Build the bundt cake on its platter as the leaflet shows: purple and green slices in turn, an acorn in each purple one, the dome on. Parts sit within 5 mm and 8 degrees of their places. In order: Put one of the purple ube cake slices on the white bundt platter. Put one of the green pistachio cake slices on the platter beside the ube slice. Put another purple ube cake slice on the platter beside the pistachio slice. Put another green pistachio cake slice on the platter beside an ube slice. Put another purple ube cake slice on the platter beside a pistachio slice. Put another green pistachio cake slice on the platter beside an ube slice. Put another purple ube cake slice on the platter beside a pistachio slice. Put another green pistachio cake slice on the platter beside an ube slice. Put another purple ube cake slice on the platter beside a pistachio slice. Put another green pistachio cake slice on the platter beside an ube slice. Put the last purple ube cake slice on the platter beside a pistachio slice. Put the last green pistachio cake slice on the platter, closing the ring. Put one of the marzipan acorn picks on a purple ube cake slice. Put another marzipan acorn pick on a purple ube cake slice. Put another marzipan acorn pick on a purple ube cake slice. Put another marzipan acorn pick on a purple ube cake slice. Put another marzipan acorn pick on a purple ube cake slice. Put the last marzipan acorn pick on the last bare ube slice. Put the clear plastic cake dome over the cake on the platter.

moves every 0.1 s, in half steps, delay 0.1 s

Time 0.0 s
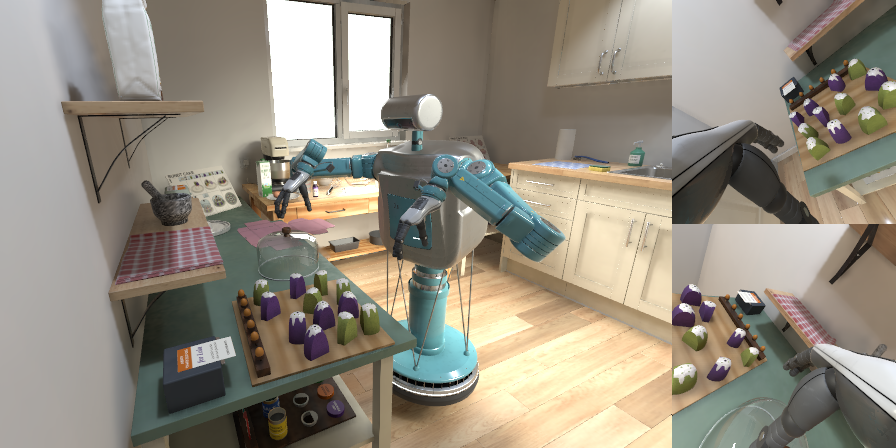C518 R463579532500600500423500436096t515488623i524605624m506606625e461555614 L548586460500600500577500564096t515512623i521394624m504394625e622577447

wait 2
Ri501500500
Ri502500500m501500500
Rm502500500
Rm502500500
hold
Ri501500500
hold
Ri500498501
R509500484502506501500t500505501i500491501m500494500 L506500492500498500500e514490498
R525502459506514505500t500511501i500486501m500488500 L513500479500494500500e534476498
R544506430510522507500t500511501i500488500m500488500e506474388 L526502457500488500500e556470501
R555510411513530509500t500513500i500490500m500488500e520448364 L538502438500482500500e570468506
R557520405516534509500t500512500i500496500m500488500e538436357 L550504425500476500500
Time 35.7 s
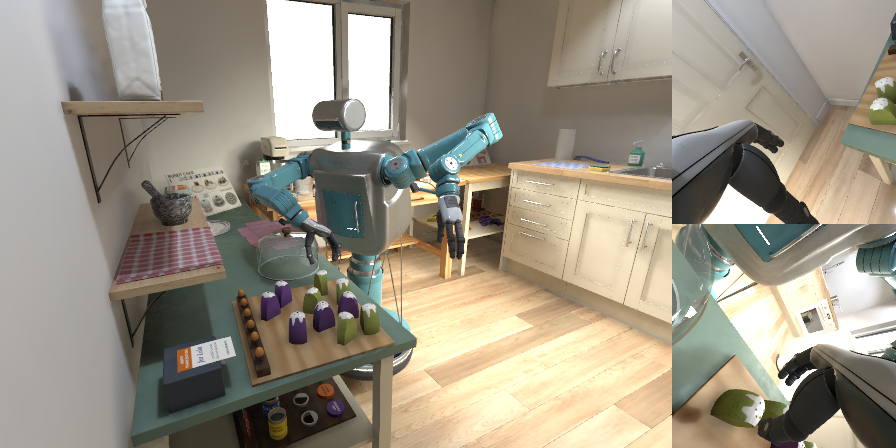C518 R488612503513591461595499530060t515509624i524584626m507584626e426567575 L575588465500600500496500600096t515512623i521394624m504394625e622516540

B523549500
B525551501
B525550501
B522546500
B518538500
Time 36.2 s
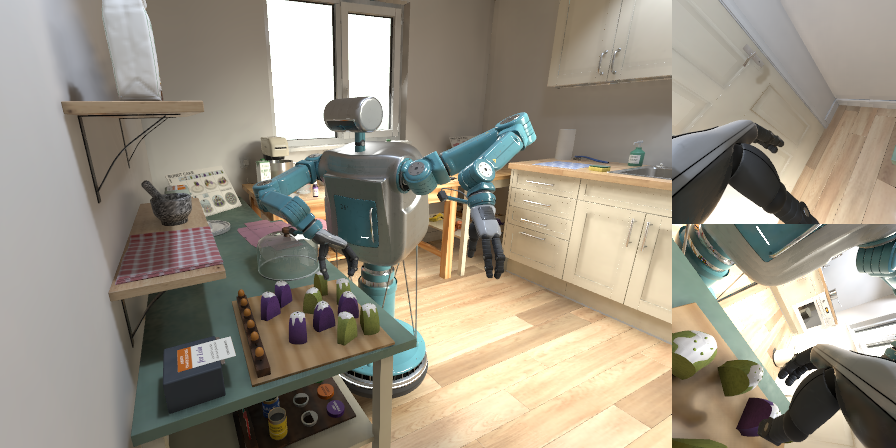C518 R502612472513591461595499530060t515509624i524584626m507584626e440567543 L588589434500600500496500600096t515512623i521394624m504394625e637517508

B513527500
B507514500
hold
hold
hold
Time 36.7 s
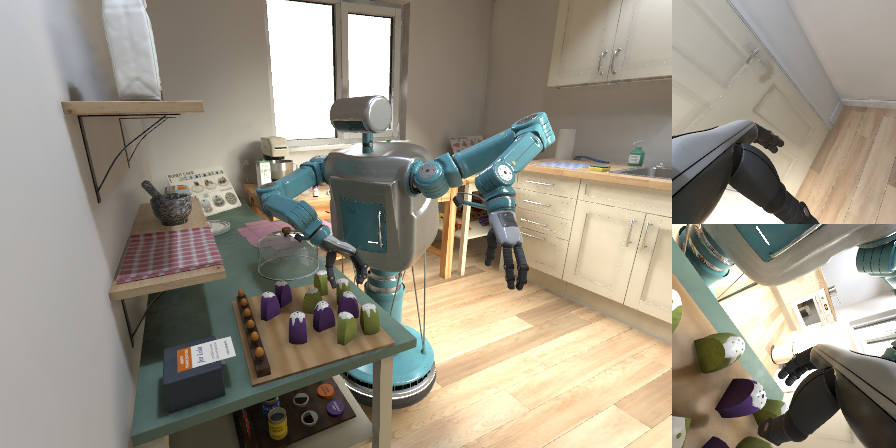C518 R505612465513591461595499531060t515509624i524584626m507584626e444567535 L592589426500600500496500600096t515512623i521394624m504394625e640516500

hold
hold
hold
R504504498
R506510495
R505524496502500501500
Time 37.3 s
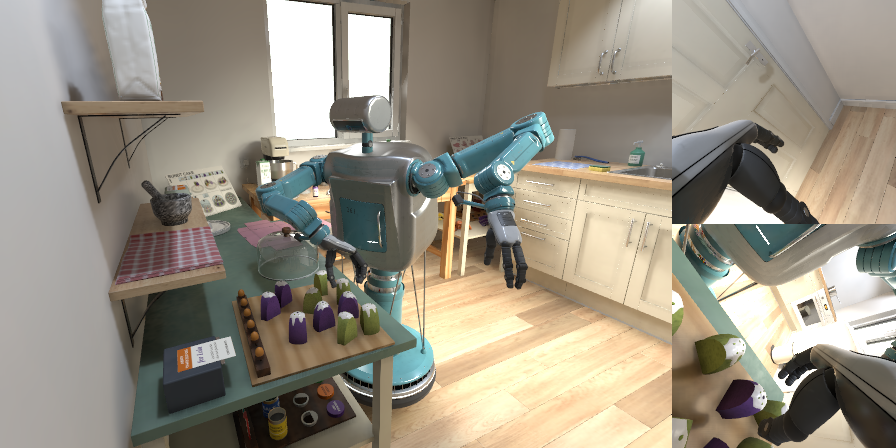C518 R505612465513591461595499531060t515509624i524584626m507584626e444567535 L592589427500600500496500600096t515512623i521394624m504394625e640516500

R500538500
R499556502
R500564500t500503500i500498500m500497500
R500554500t500505500i500496500m500494500
R500534500t500505500i500495500
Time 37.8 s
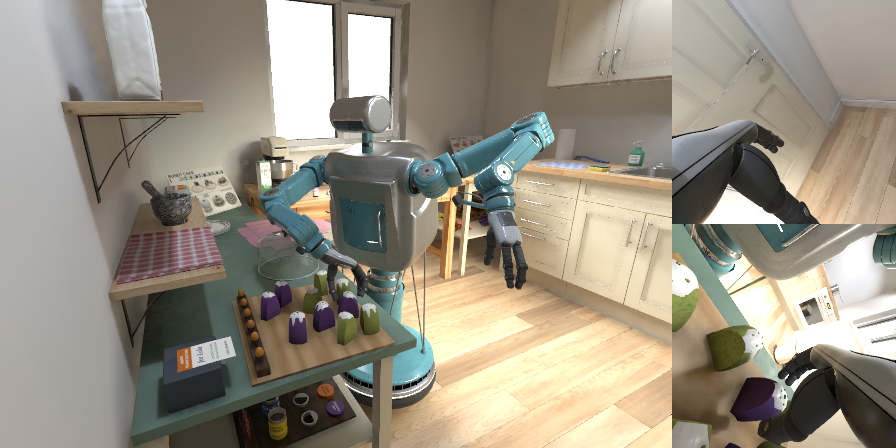C518 R506626465513592462595499531057t515511624i524583626m507583626e447575535 L592589427500600500496500600096t515512623i521394624m504394625e640517500

R500516500t500505500i500495500m500494500
R500506500t500504500i500495500m500494500
Rt500499500i500499500m500497500
Rt500503500i500498500m500498499
Rt501508499i499497499m500497498
Rt501512499i499496499m499496498
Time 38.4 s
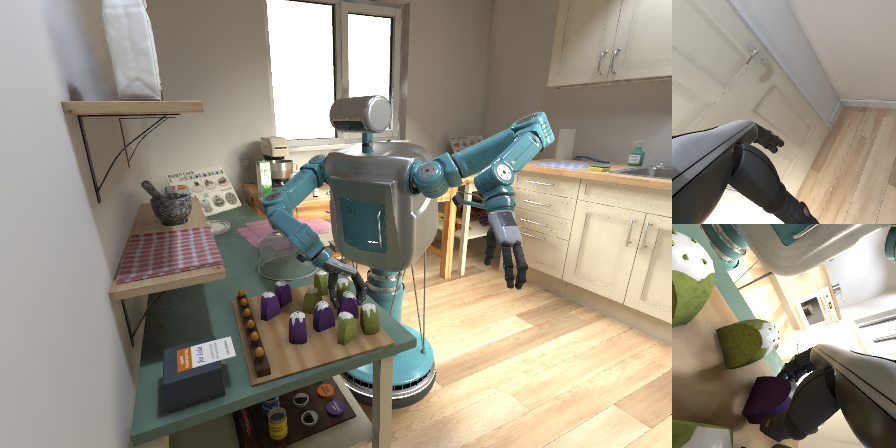C518 R506629464513592462595500530046t515516624i523577625m506576625e448576535 L592589427500600500496500600096t515512623i521394624m504394625e640516500

hold
Rt501511499i500494500m500494499
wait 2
R502500501
R500500503
hold
Rt501511498i499494499m499494499
hold
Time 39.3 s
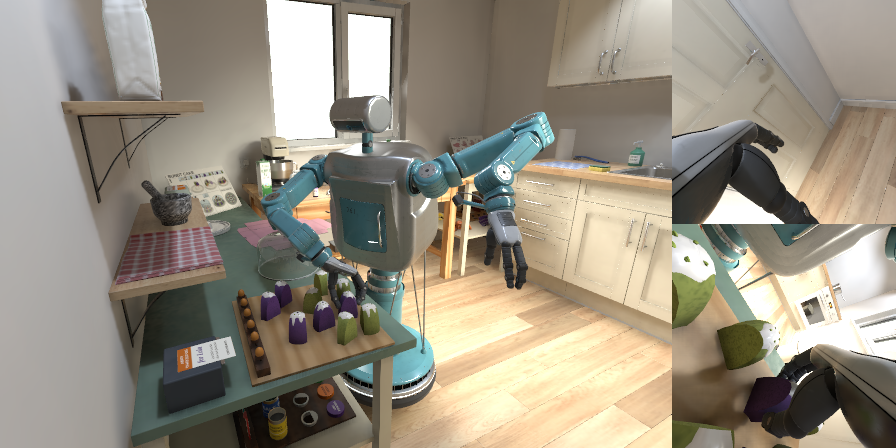C518 R506629465512592462595500530043t515517624i524575626m507575625e447576536 L592589427500600500496500600096t515512623i521394624m504394625e640516500

hold
R500476500e492482497
R499450502e484466498
R486422509500504500500
R470410520500510500500
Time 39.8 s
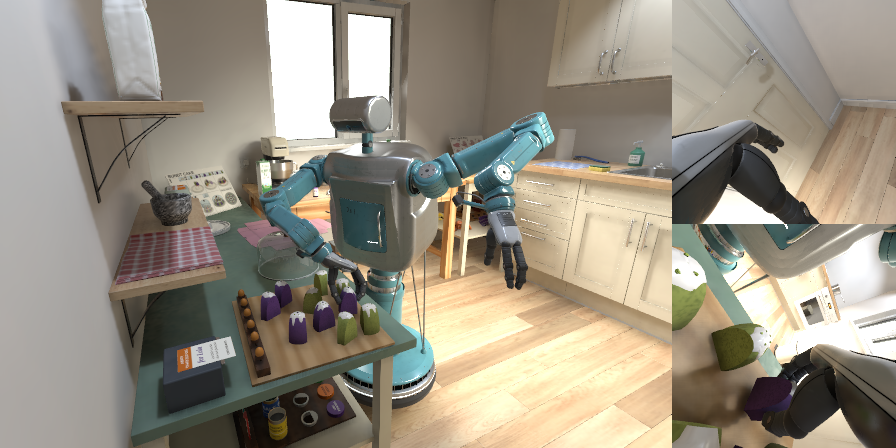C518 R506624465512592462595500530041t515518624i523575625m506574625e446572535 L592589427500600500496500600096t515512623i521394624m504394625e640517500

R443424540500518500500
R419448560500526500500e408468574
R404474571500530500500e406476595
R400492573501532498500e418486606
R398500572501534498500e430494612
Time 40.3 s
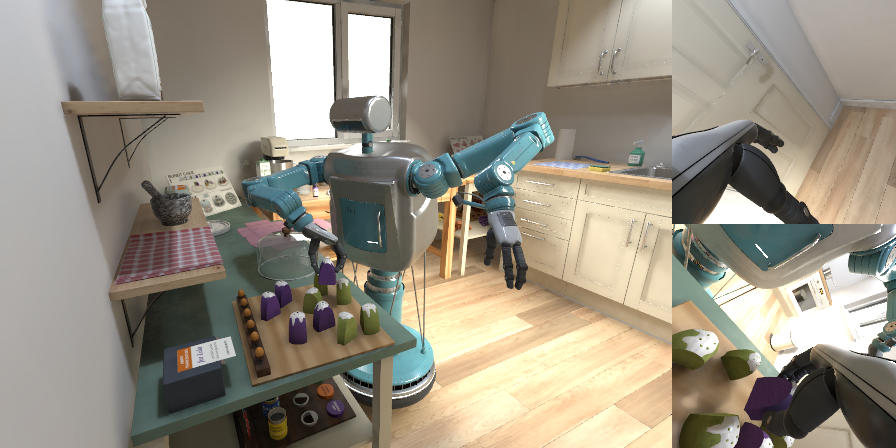C518 R489607477504591459599501512040t515519624i523574625m506573625e426563550 L592589427500600500496500600096t515512623i521394624m504394625e640517500

R398502569500532500500e442494613
R398502569500532500500e453492615
R396500568501532498500e466492614
R396500568503532500500e476492614
R397500566502532501500t499510499i500495499m500495499e486492611
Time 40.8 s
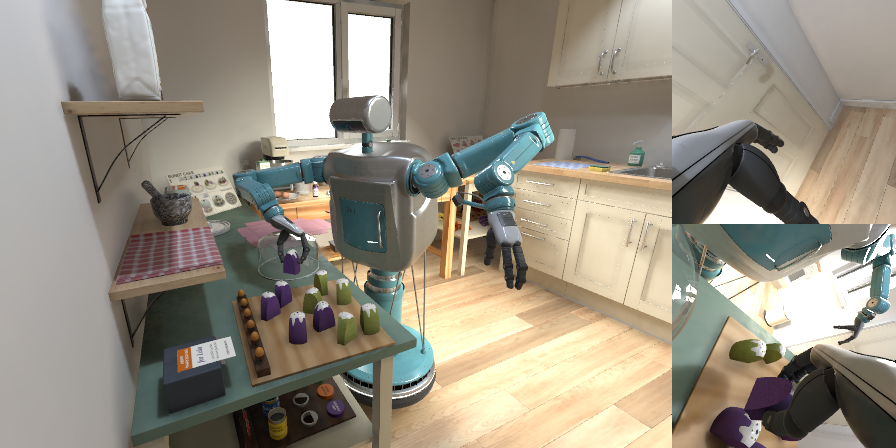C518 R460607496493591459598499481040t515519624i523574625m506573625e411561581 L592589427500600500496500600096t515512623i521394624m504394625e640516500

R399500567500532500500e495488608
R399500570500532500500
R403500575500534500500
R405500579502534501500
R411502584502532501500
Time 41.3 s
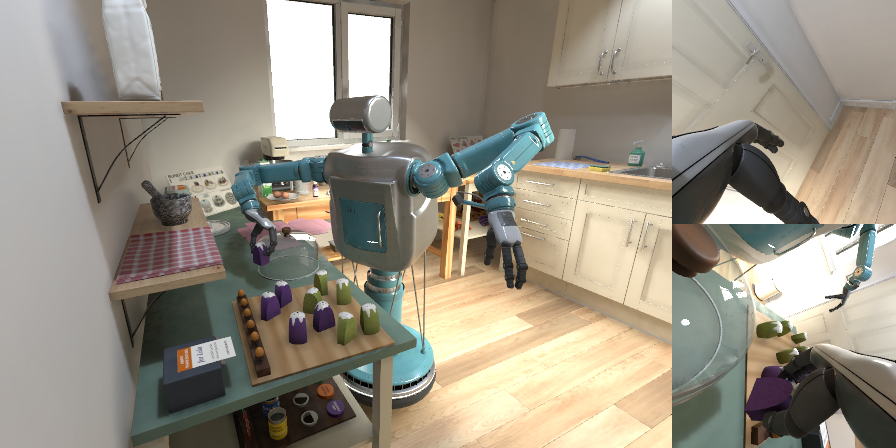C518 R430607517480591464586499449040t514519624i524574625m506573625e411558617 L592589427500600500496500600096t515512623i521394624m504394625e640516500

R413500588500532500500
R420500592500534500500
R425500596500534500500
R429502600503532500500
R430500602502532501500
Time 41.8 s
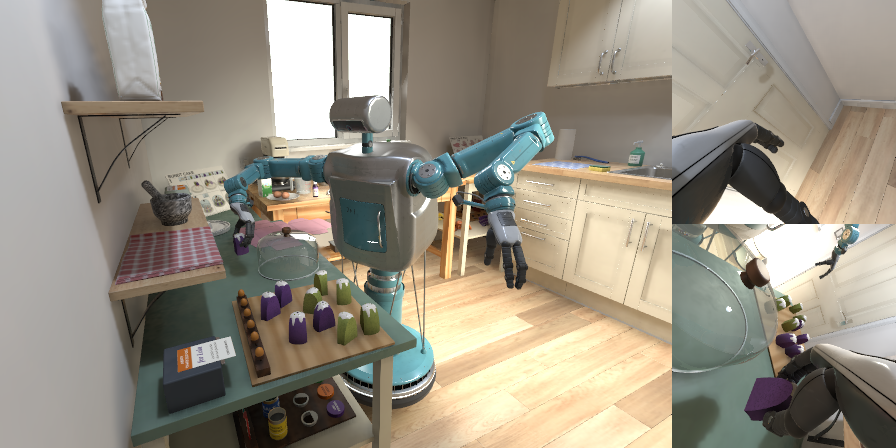C518 R410607539471591471569499428040t514519624i524574625m506573625e420554637 L592589427500600500496500600096t515512623i521394624m504394625e640516500

R432500604500534500500
R435500606500534500500e555488557
R438500605500532500500e552492548
R436500604500532500500e548490540
R436502604503532500500e542490534
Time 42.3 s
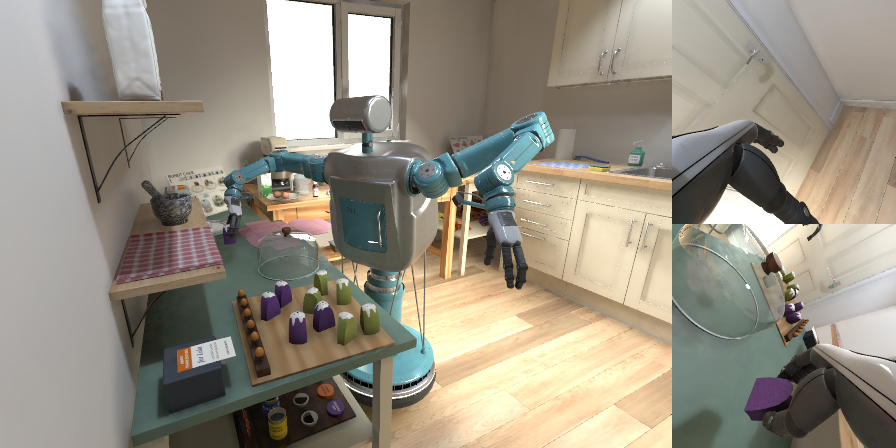C518 R389607570463591482541499409040t514519624i524574625m506573625e437548656 L592589427500600500496500600096t515512623i521394624m504394625e640516500

R434500603502532501500t502510498
R435500599500532500500
R438500591500530500500
R450500568502524501500
R464500546502516501500
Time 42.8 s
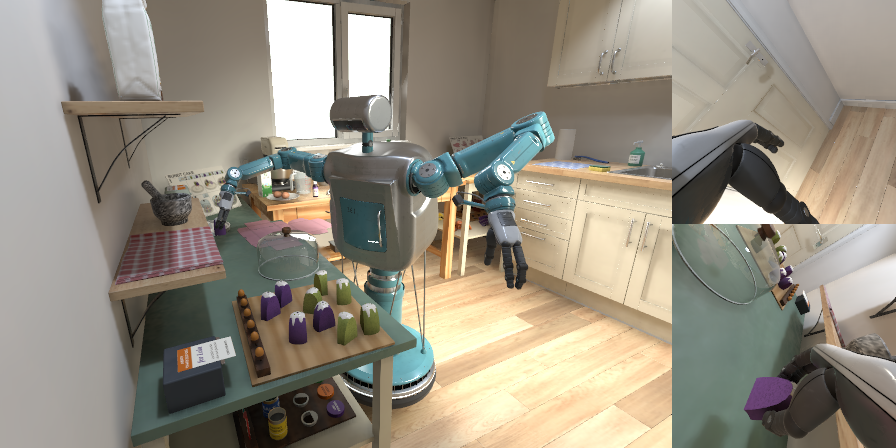C518 R374607595460591492516499401040t515519624i524574625m506573625e443548661 L592589427500600500496500600096t515512623i521394624m504394625e640516500

R481500523502508501500
hold
hold
hold
B498496500
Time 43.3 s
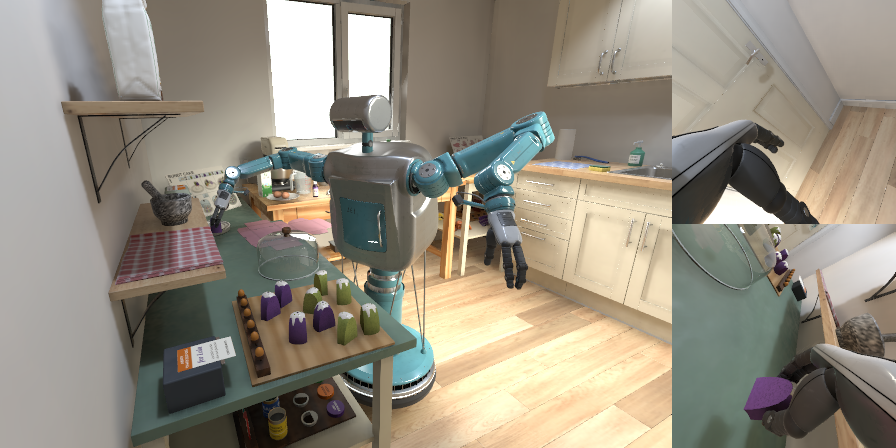C518 R369607601459591496509500400040t515519624i524574625m506573625e443548661 L592589427500600500496500600096t515512623i521394624m504394625e640516500

B494487500
Rt499510498m500496499 B488475500
B482463499
B478454499
B476449500
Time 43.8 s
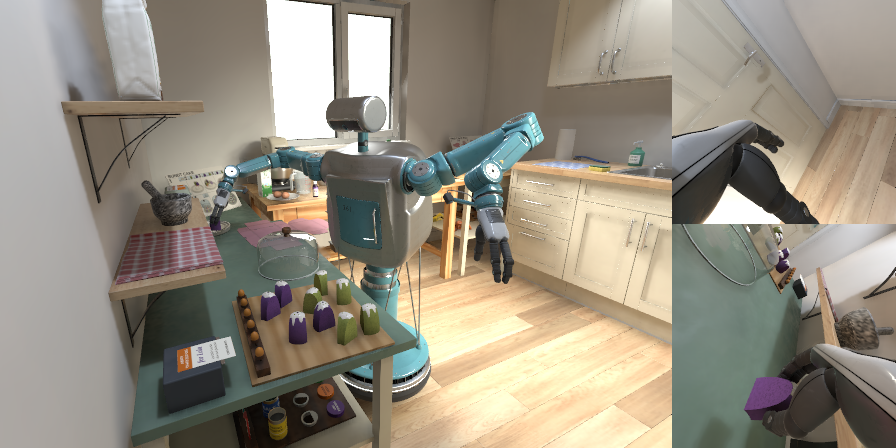C518 R364607611459591496509500400040t515519624i524574625m506573625e439548671 L587589437500600500496500600096t515512623i521394624m504394625e635516511

B475448500
B476451499
B480457499
B485467500
B490479500
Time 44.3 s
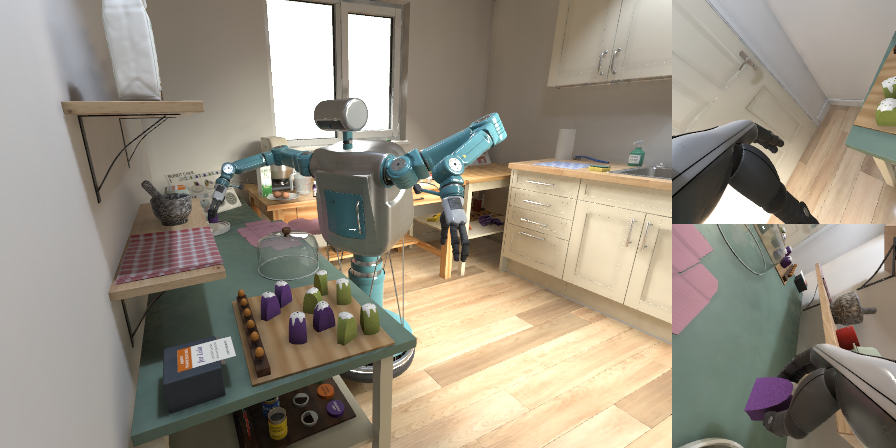C518 R352607640459591496509499400040t514519624i524574625m506573625e427548699 L574588465500600500496500600096t515512623i521394624m504394625e623516538

hold
hold
Rt501510499
hold
hold
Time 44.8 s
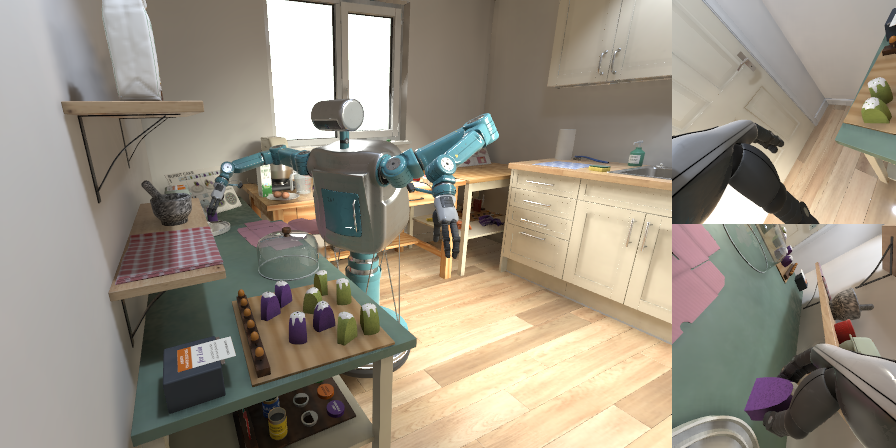C518 R350607645459591496509500400040t514519624i524574625m506573625e424548705 L572589469500600500496500600096t515512623i521394624m504394625e620516543

hold
hold
hold
R494496525500502500500
R485494551500504500500
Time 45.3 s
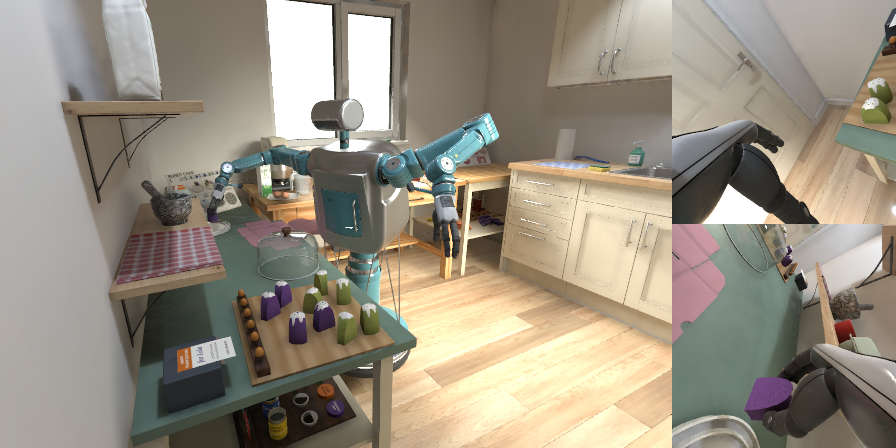C518 R349607645459591496509500400040t514519624i524574625m506573625e424548705 L572589470500600500496500600096t515512623i521394624m504394625e620516543

R460494565500510500500
R434498563500516500500
R411500537501520498500
R405500507501520498500
R424500489502516501500
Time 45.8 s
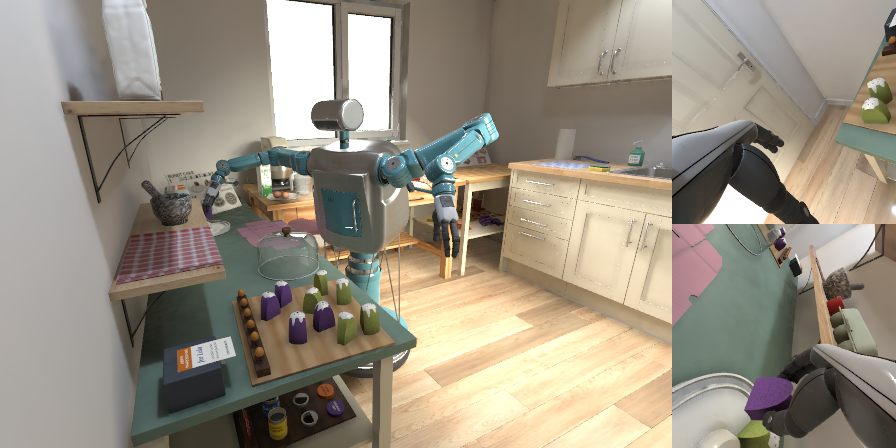C518 R336606659459591500498499400040t514519624i524574625m506573625e420549702 L572589470500600500496500600096t515512623i521394624m504394625e620516543

R449500485502512501500
R474498488
R488498493
hold
hold
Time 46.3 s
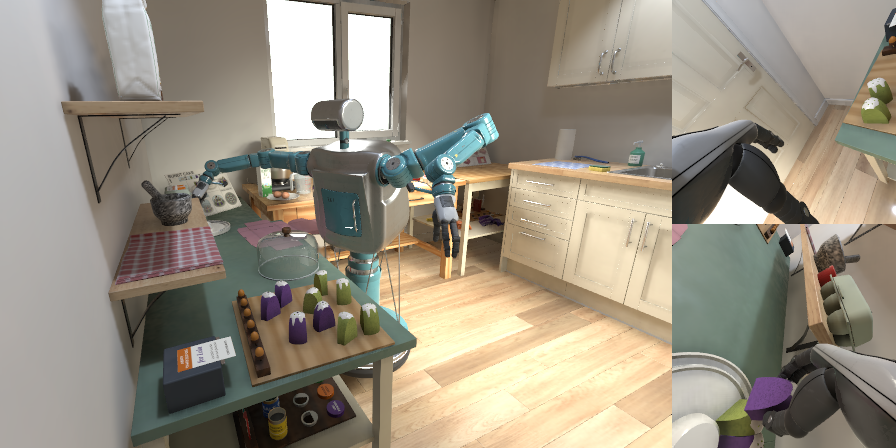C518 R324606657460592504489500401040t514519624i524574625m506573625e411551694 L572589470500600500496500600096t515512623i521394624m504394625e620516543

R501500498500502500500
hold
R500500500
hold
hold
Rt502510498
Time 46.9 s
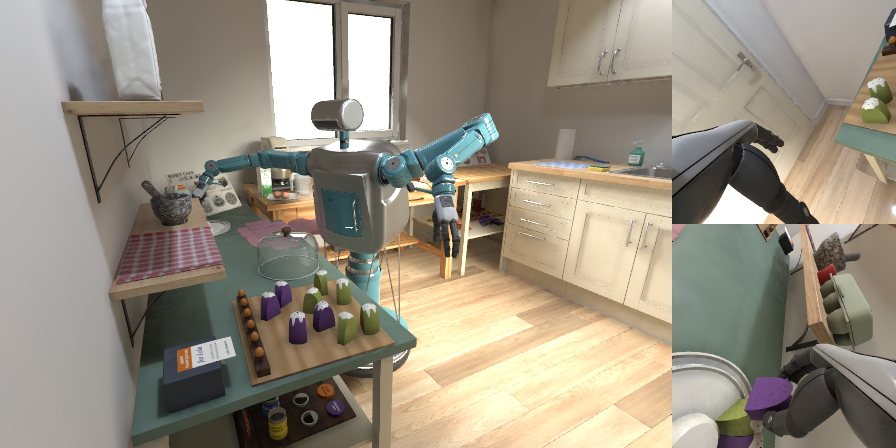C518 R324606657460592505488500401040t514519624i524574625m506573625e411551694 L572589470500600500496500600096t515512623i521394624m504394625e620516543

hold
hold
hold
R500500497
hold
